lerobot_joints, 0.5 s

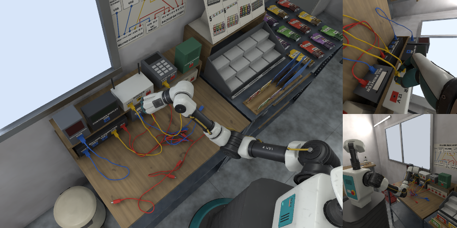R joints 43 12 89 27 -76 -73, 680 -289 1002, 61 -34 -71, 48 88 0, 3, tips 17 34 125, 16 59 126, 6 45 63, -10 43 56, -22 42 51. Torso joints 332. Base. Camera 398 256 1967, 14 -49 -86, -94 -35 5
{"j1.pos": 43.2, "j2.pos": 11.9, "j3.pos": 89.3, "j4.pos": 27.1, "j5.pos": -76.5, "j6.pos": -73.3, "grip.pos": 3, "thumb_x.pos": 16.7, "thumb_y.pos": 34.3, "thumb_z.pos": 124.6, "index_x.pos": 16.3, "index_y.pos": 59.0, "index_z.pos": 125.9, "middle_x.pos": 6.4, "middle_y.pos": 44.8, "middle_z.pos": 62.6, "ring_x.pos": -9.7, "ring_y.pos": 43.2, "ring_z.pos": 55.7, "little_x.pos": -21.9, "little_y.pos": 41.6, "little_z.pos": 50.9, "t1.pos": 331.9, "forward.pos": 0.0, "left.pos": 0.0, "turn_left.pos": 0.0}

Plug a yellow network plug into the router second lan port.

{"j1.pos": 43.9, "j2.pos": 12.8, "j3.pos": 88.0, "j4.pos": 28.9, "j5.pos": -76.6, "j6.pos": -75.9, "grip.pos": 0, "thumb_x.pos": 18.2, "thumb_y.pos": 47.9, "thumb_z.pos": 120.4, "index_x.pos": 18.2, "index_y.pos": 45.5, "index_z.pos": 121.0, "middle_x.pos": 6.4, "middle_y.pos": 44.9, "middle_z.pos": 63.4, "ring_x.pos": -9.8, "ring_y.pos": 43.4, "ring_z.pos": 55.5, "little_x.pos": -21.3, "little_y.pos": 41.0, "little_z.pos": 51.8, "t1.pos": 331.9, "forward.pos": 0.0, "left.pos": -0.1, "turn_left.pos": 0.0}
